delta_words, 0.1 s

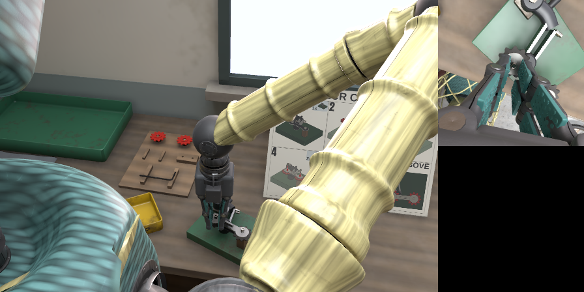R -15 801 747, 0 100 0, 100 0 -7, 14. Camera 897, -1 62 78, 100 1 0

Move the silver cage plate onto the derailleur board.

R left 1 up 6 cw 1
